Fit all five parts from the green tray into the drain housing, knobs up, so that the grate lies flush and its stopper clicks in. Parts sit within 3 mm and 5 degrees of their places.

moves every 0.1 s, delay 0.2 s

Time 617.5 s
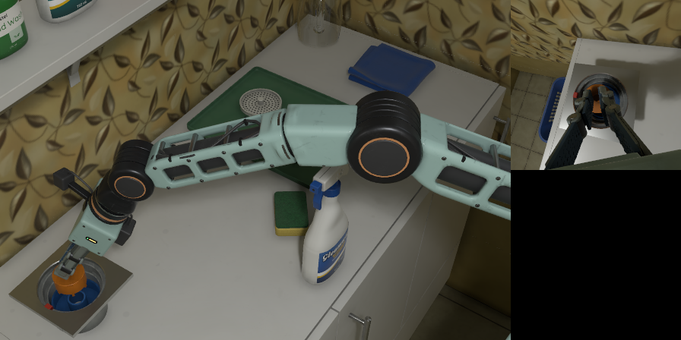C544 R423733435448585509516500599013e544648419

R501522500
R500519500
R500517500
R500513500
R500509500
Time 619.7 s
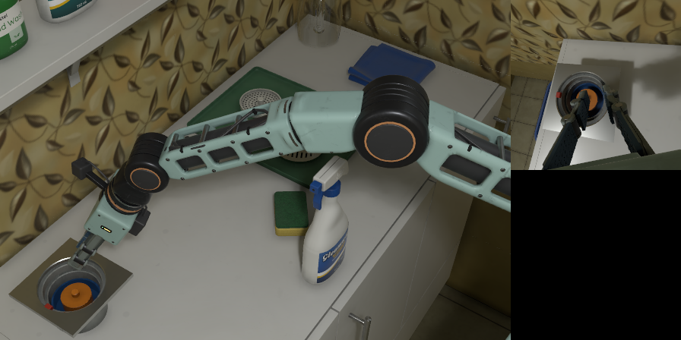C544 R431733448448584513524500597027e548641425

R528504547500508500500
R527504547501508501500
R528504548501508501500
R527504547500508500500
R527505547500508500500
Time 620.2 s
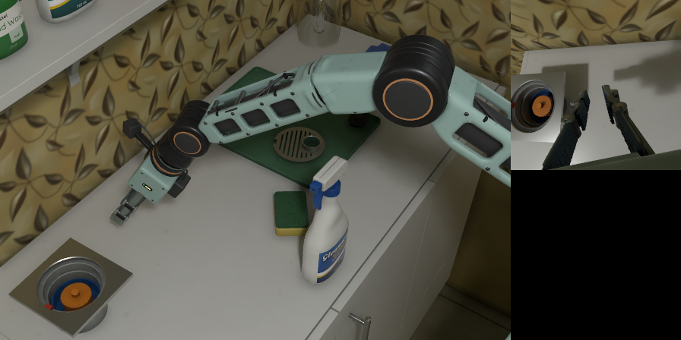C544 R445734472448583521537500593027e554635432

R527504548501508501500
R528503547501508501500
R529504548501508501500
R527504548501508501500
R528505548501509500500
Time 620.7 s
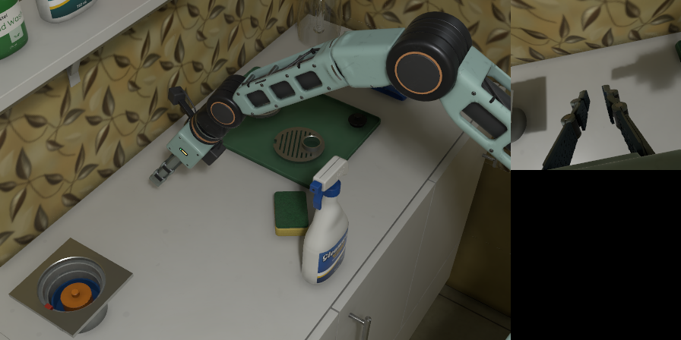C544 R460737498451582529551500586027e560633443

R528504548500509500500
R528504548500508501500
R528504549501508501500
R528504548501508501500
R527504547501508501500
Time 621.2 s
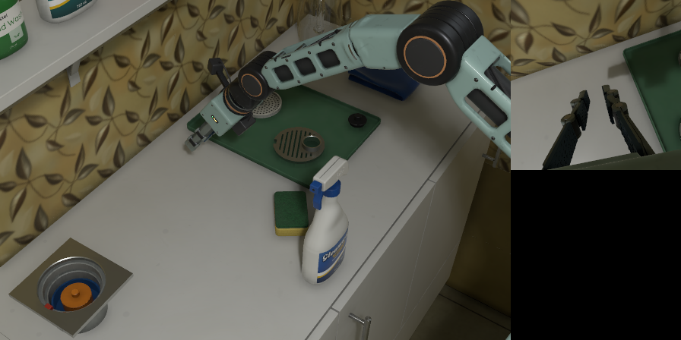C544 R475739525455581537563501577027e566636453

R528504547501508500500
R529504548501509500500
R528504548501509501500
R527506547501508501500
R528507547502508501500
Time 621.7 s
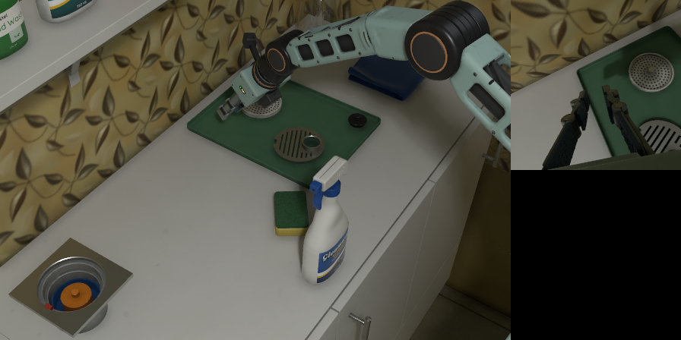C544 R491741551460580544575500567027e571643464

R525509543502507501500
R522512536501506500500
R515514525501505500500
R509514515
R503508506
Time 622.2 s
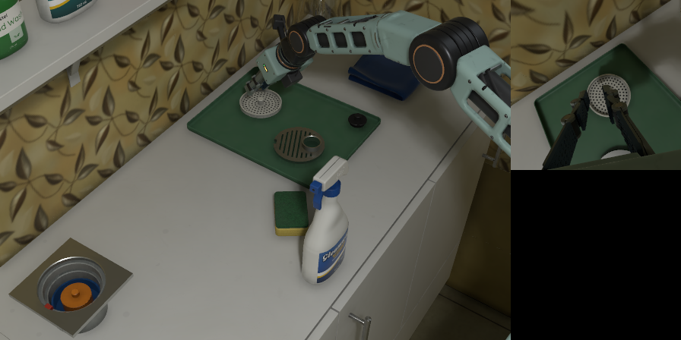C544 R505745575466579550583500556027e576657474

hold
hold
R498505500
R496511500
R496515500
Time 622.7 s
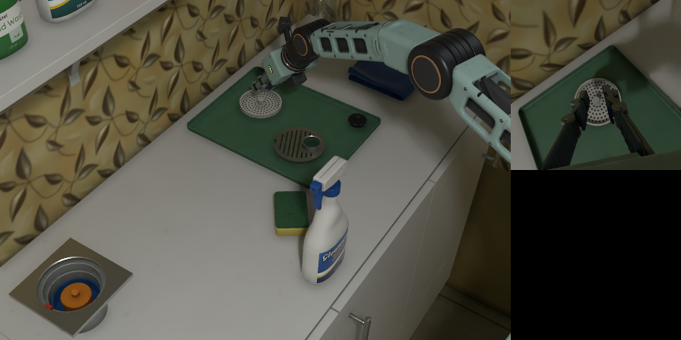C544 R507749578467579552584500554027e577661475

R498515500
R500513500
R500510500
R500505500
R500501500500501500500
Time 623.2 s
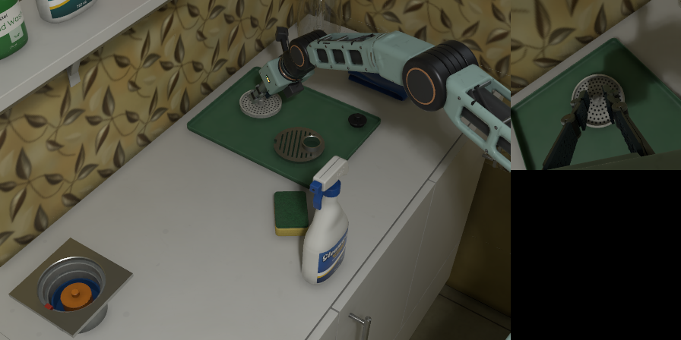C544 R506756578467579552584500554027e576668476

R500500500
hold
hold
R500500500500500500473
hold
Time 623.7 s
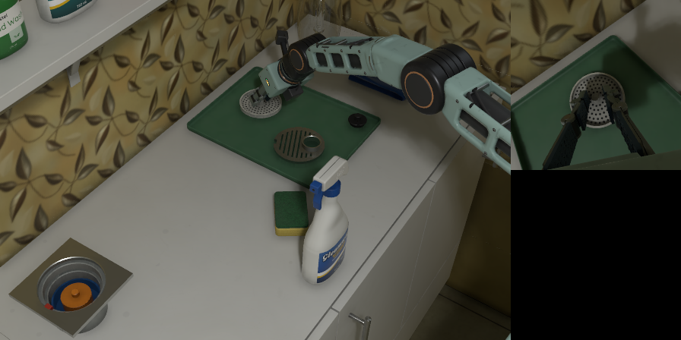C544 R506758579467579552585500553027e575669476

hold
hold
hold
hold
hold
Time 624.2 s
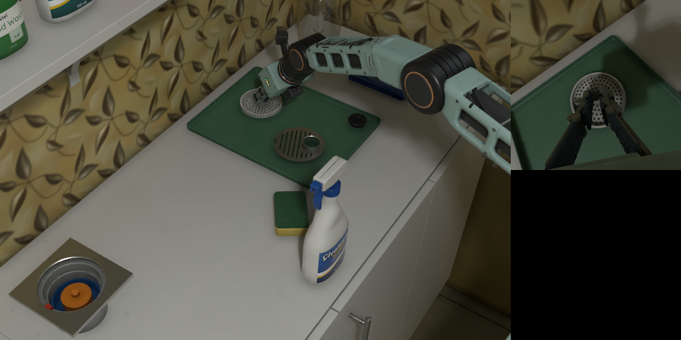C544 R506758579467579552585500553013e575669476

hold
R500492500
R499482499
R497471496500499500500
R494466490500498500500
R488464480500496500500
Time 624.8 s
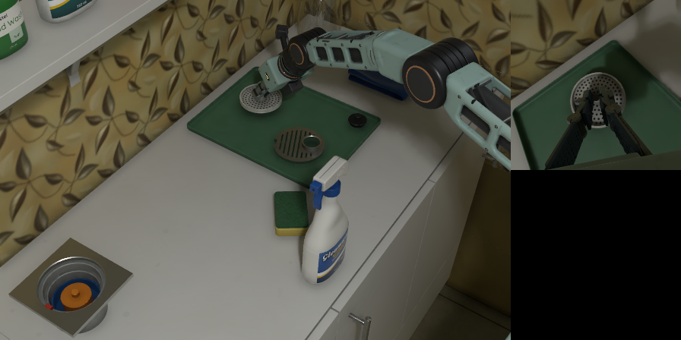C544 R505752578467579552584500553013e575666475

R483469470499495500500
R478477462499494500500
R474485456500492499500
R473491454500492499500
R473496454499492500500
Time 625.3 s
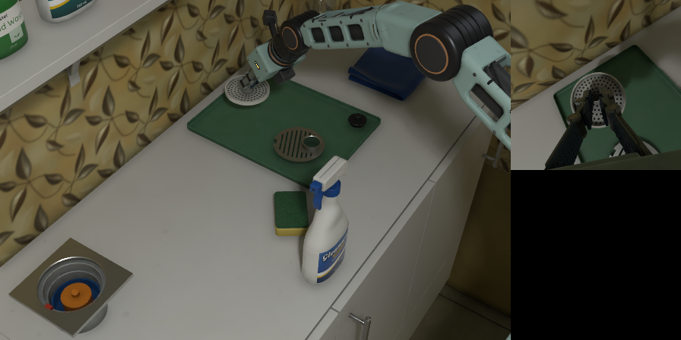C544 R497737563462579549579500561013e574647469

R473498453499492500500
R473498453500492500500
R473499453500492500500
R473500453500492500500
R474499454500492500500
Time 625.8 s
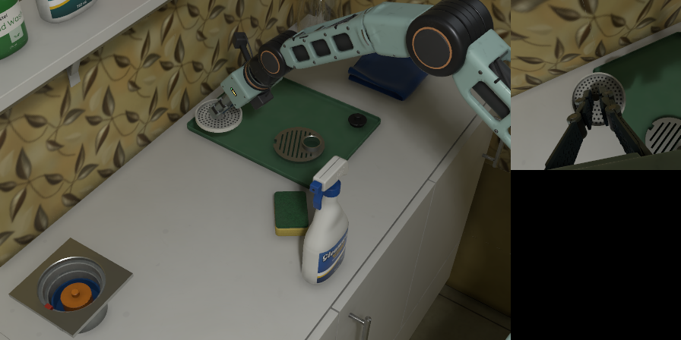C544 R482735538456579543569500572013e570636458

R474499453499492500500
R474498453499492500500
R474499454499492500500
R473500453500492500500
R473499453500492500500
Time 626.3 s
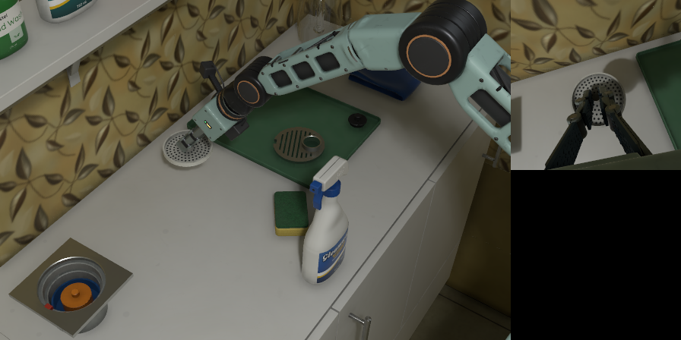C544 R466734510449579535557500582013e564631446

R474498453500492500500
R474498453500492500500
R473499454500492500500
R473499454500492500500
R474499454500492500500
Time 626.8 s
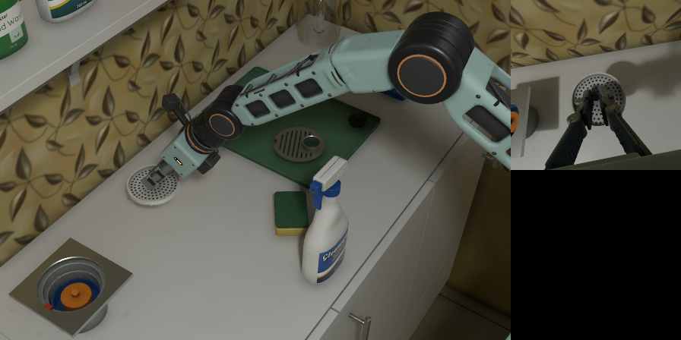C544 R453733486445579528545500589013e559631437

R474499453499492500500
R474499453499492501500
R474499454500492501500
R474499453500492500500
R474500454500492500500
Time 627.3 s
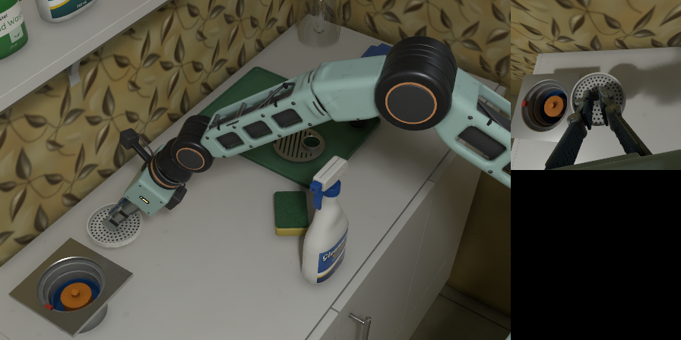C544 R437733458441579518530500596013e552635426

R476502458500493501500
R479504464500494501500
R485506474500495500500
R491508485500497500500
R496506493
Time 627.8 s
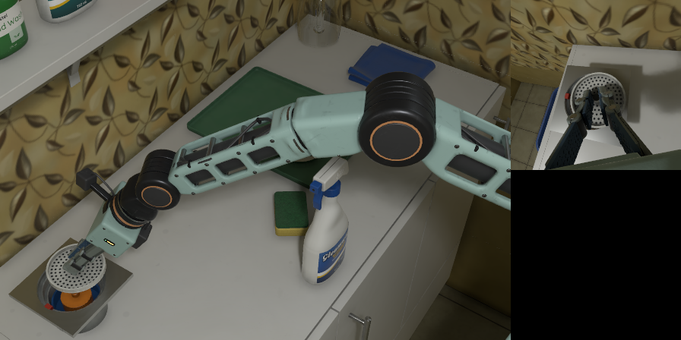C544 R425734438440579511518500598013e547641419

hold
hold
hold
hold
hold
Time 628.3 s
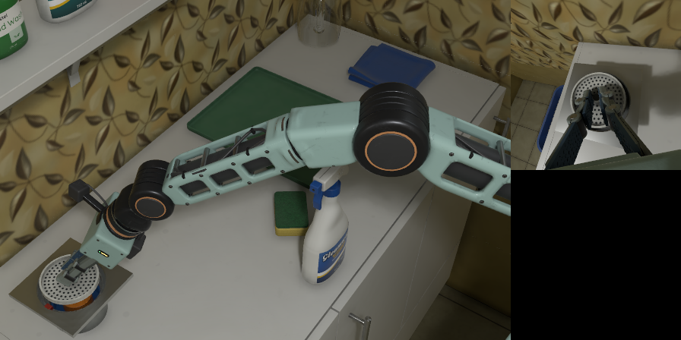C544 R424736435439579510517500599013e545644418

R501506501
R502512502
R501516502
R500515501
R500512500
R502511500
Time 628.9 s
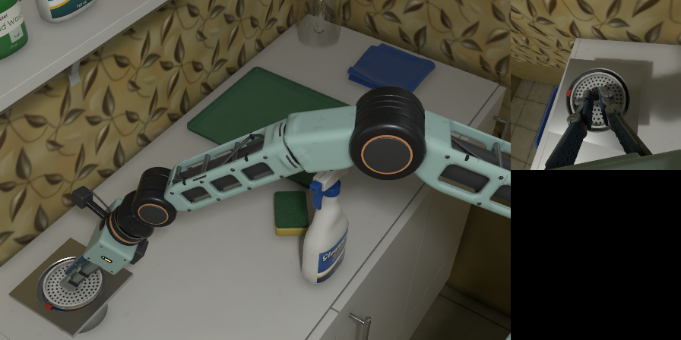C544 R424741436439579510517500599013e544646418

R501506500
R501502500500500500513
hold
hold
hold
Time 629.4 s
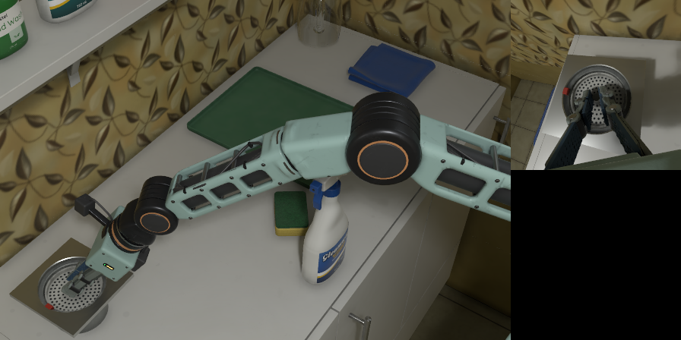C544 R424745436439579510516500599023e543648419

hold
hold
R500492500
R500483500
R503478503500501500500
R508478508500502499500
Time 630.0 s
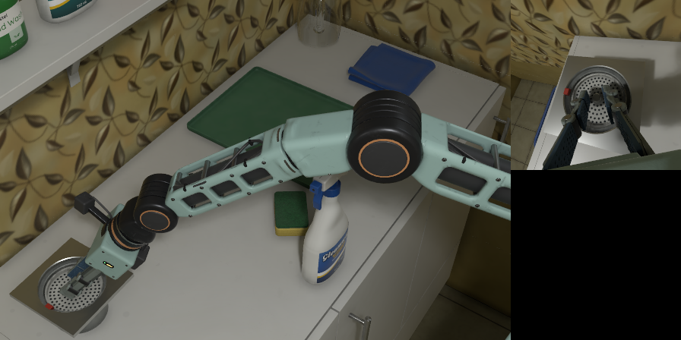C544 R424742436439579510516500599026e544648418

R517481516500505499500
R526487525500508499530
R533494531499510498500
R536499536499511498500
R538502538500511498500
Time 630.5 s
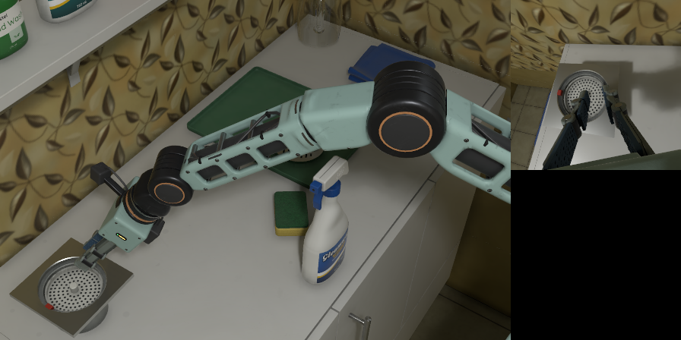C544 R433733444441579516526500597028e549636418

R539504537500511498500
R538504537499511498500
R537504537499511498500
R538504537500512498500
R539504537500512498500
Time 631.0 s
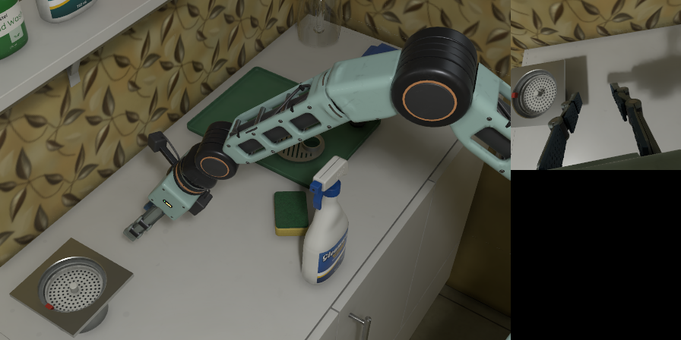C544 R454734465447581526545501589056e556626421

R537504536499511498500
R538504537499511498500
R538504537499511498500
R537504536500511498500
R539504538500512498500
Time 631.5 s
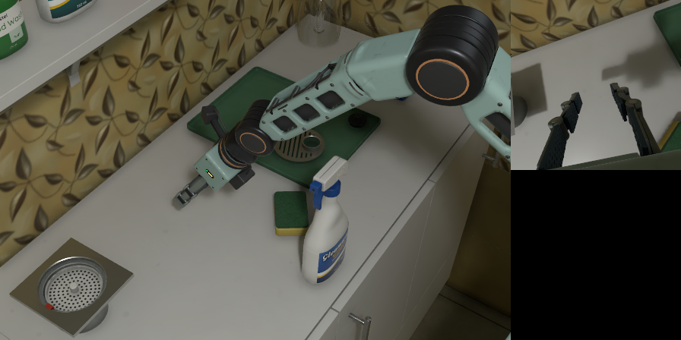C544 R475736485456583535563501577056e561621425

R538504537499512499500
R538504537499511499500
R538504537499511498500
R538504537499512498500
R538504536499512499500
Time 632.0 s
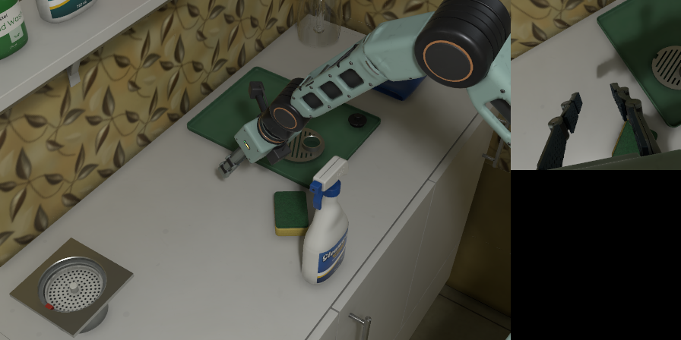C544 R497738506466584542579500562056e565620431

R538504537499511499500
R538504537499511499500
R537505537499511499500
R538507536499511499500
R534509533499510500500
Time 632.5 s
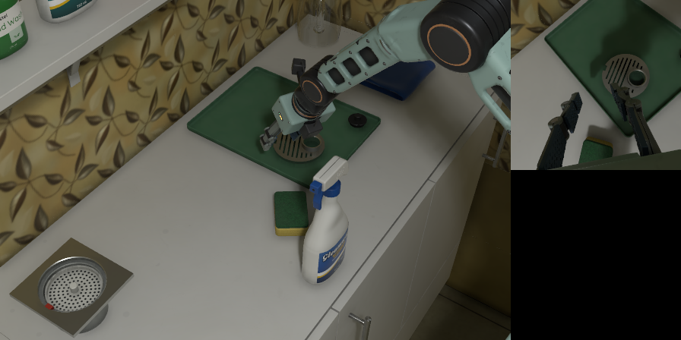C544 R518740526478586547590500543056e569621440

R529512528499509500500
R519514518499506500500
R510513510500503500500
R504508503
R501502501
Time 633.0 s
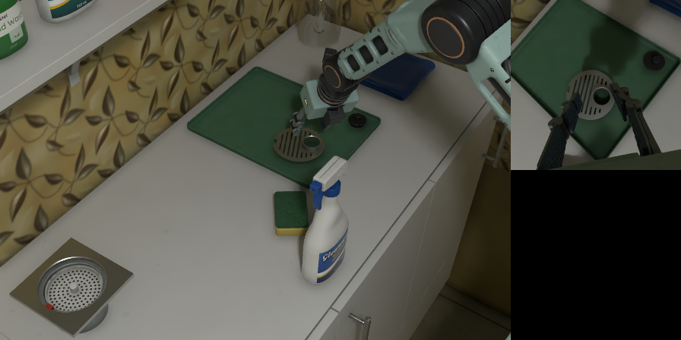C544 R533746541485587547596501529056e572626450

hold
hold
R500506500
R501511501
R501515501500501500500
R501515501
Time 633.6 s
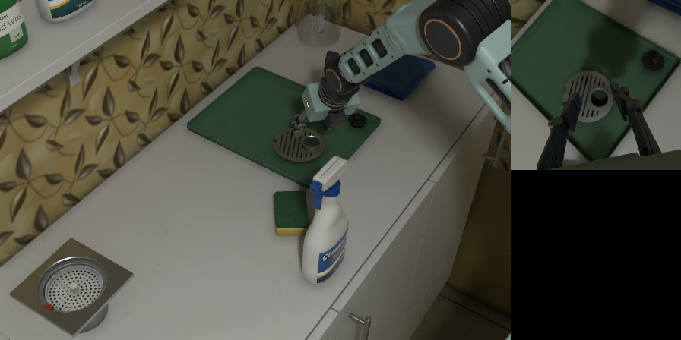C544 R533748541485587548596500529056e572627452

R500513500
R500509500
R500505500
hold
hold
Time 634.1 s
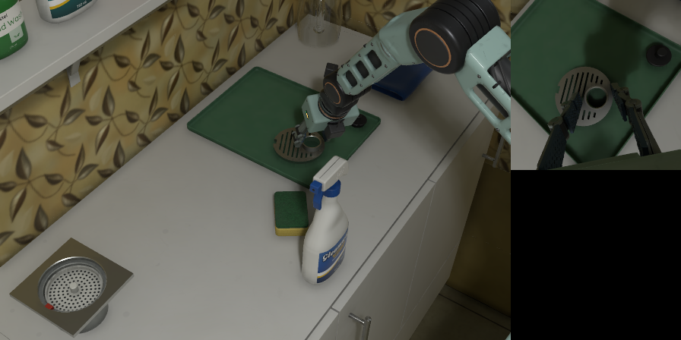C544 R534756542486586548596500528056e570632454

R500500500500500500460
R500500500500500500460
R500500500500500500460
R500500500500500500460
R500500500500500500490
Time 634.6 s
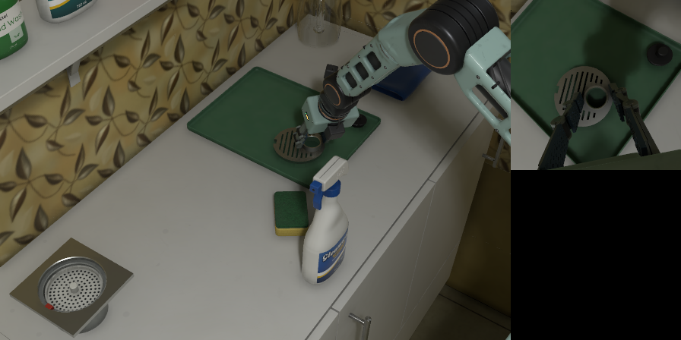C544 R534756542486586548596500528045e569632454

R500500500500500500490
R500500500500500500490
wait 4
R500492500
R500482499
R496470496500498500500
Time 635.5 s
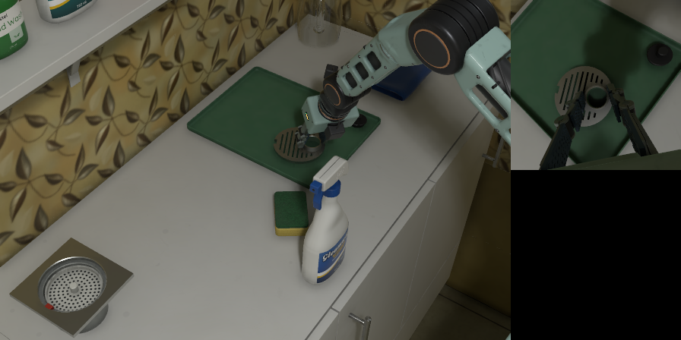C544 R534755542486587548596500528042e570631454

R491463492500497500500
R482464484500495500500e508478484
R473470476500492500500
R466477469500489500500
R462485465500488500500
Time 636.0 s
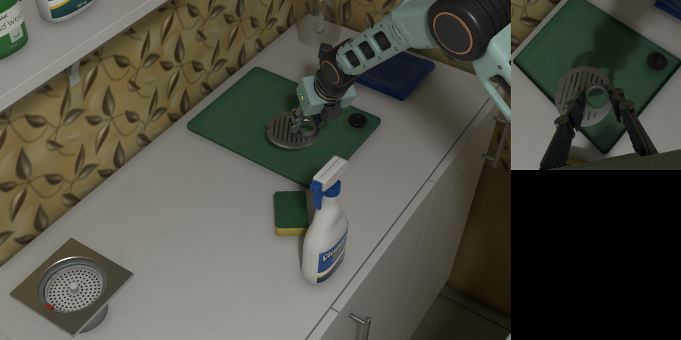C544 R528739536483587547594500534042e573622448

R460492463500488500500
R460496462500487500500
R460497463500487500500
R460498462500488501500
R460499462500488501500
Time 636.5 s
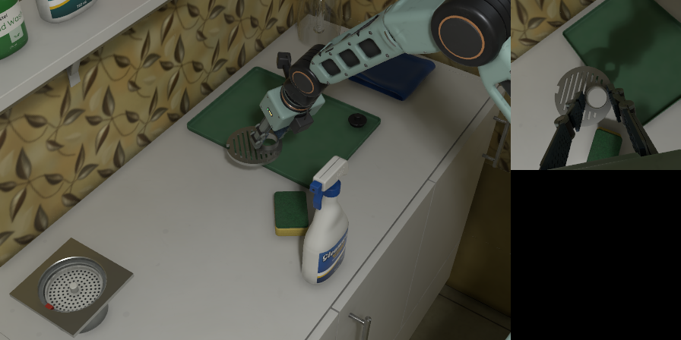C544 R507734517473587542584500555042e572617439

R459498462500487501500
R460498463500487500500
R461499462500487500500
R460498462500487501500
R460497463499488501500
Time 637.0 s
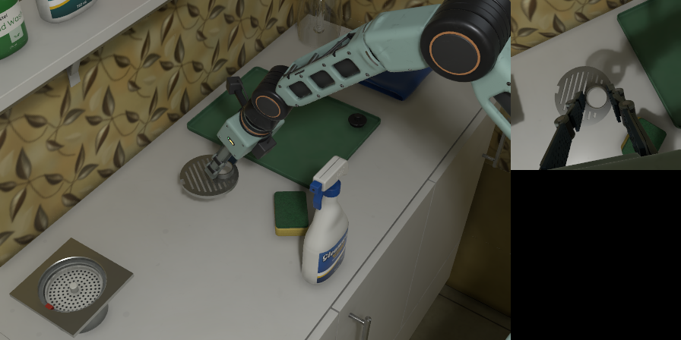C544 R485733496464587534568499573042e567619433

R460498462499488501500
R460499462500487501500
R460498463500487501500
R460498462500487501500
R461498463500488501500
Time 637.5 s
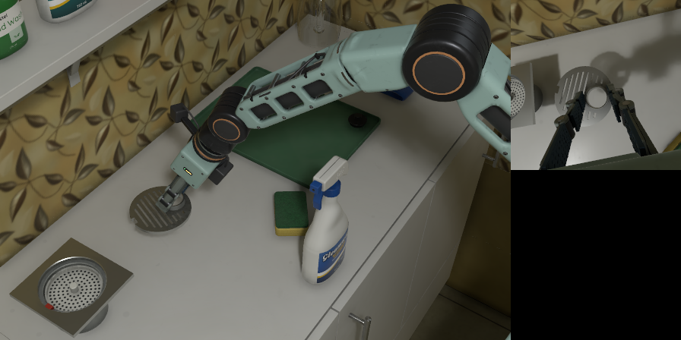C544 R462732475457587524549500587042e561624429

R460498463500488501500
R460498463500487501500
R461499464499487501500
R464500466499489502500
R468502471500491502500
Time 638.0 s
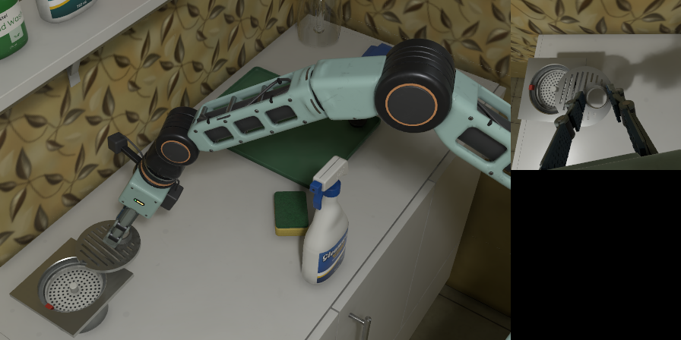C544 R440732454453587514526499596042e553634427

R477506479500493501500
R486508487500495501500
R494505495
hold
hold
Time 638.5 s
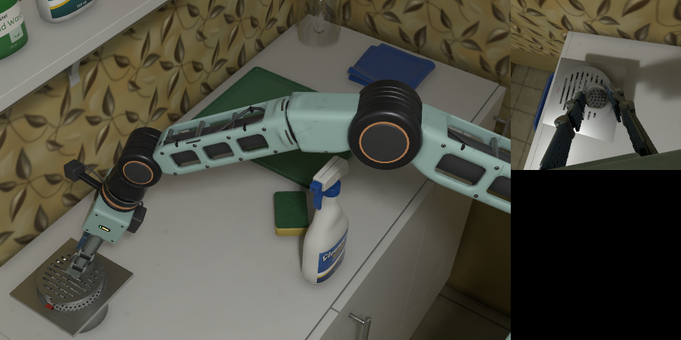C544 R427735442450587507512500599042e545648425

hold
hold
R501504500
R501509499499501500500
R501511499
R501509499
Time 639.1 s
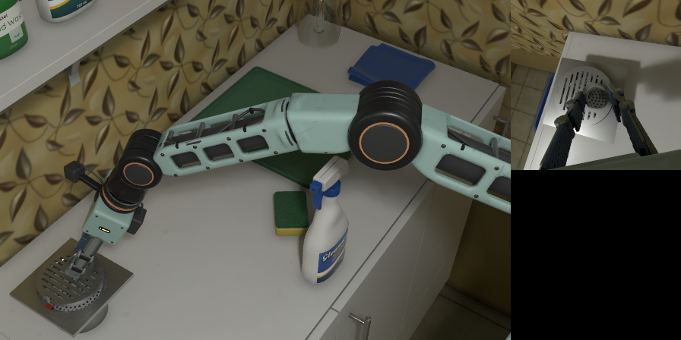C544 R427735442450586507513500599042e545648425

R501505500
R500502500501500500510
hold
R500499500500500500500
hold
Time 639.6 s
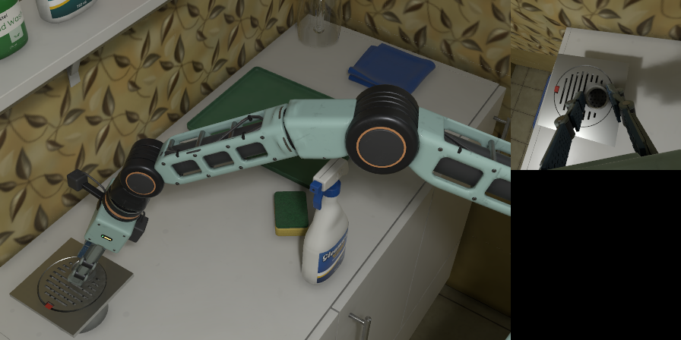C544 R427740442450587507513500599042e544650425

hold
hold
R500493500
R502485501
R507481506500502500500
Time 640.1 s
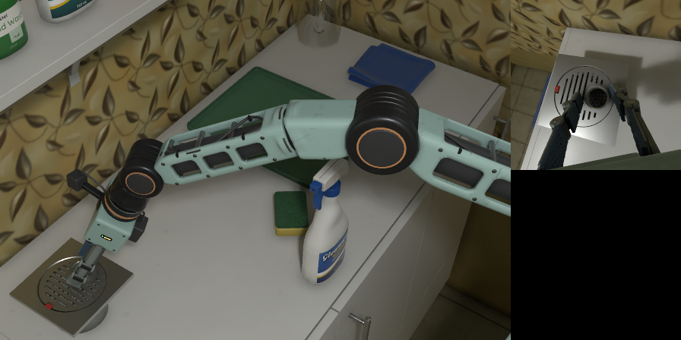C544 R428739442450587507513500599052e544650425

R514484513500503500476
R524488521500505500500
R532493528500507499500
R537497533500508499500
R539501535500508500500
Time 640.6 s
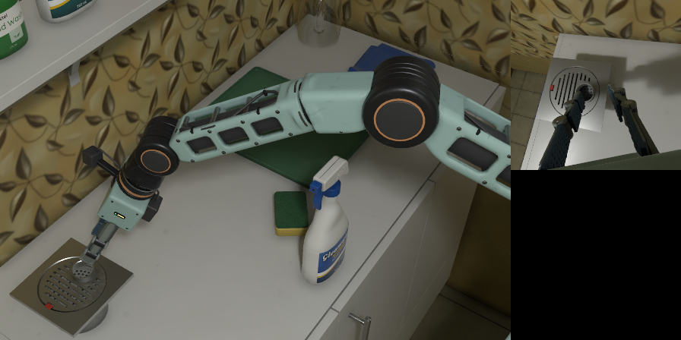C544 R438731451451586511521500598035e551636427

R539503535500508500500
R540504535500509499500
R539504535500509499500
R539504536500508499500
R540503536500508499500
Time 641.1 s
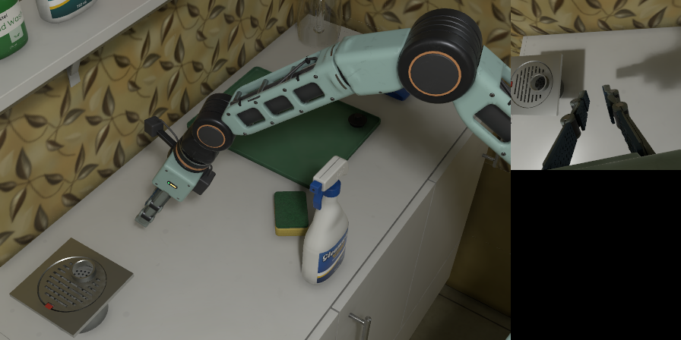C544 R459732470453586519537500593028e562624432

R539503535500509499500
R539504535500509499500
R539504535500508499500
R539503536500509500500
R539503536500509500500
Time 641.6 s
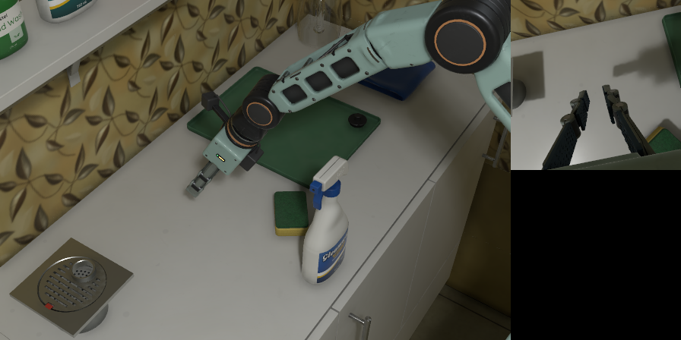C544 R479734488457587525550500587028e569619437

R539504535500508499500
R540504537500509499500
R539504536500509500500
R539504535500509500500
R539503535500508500500
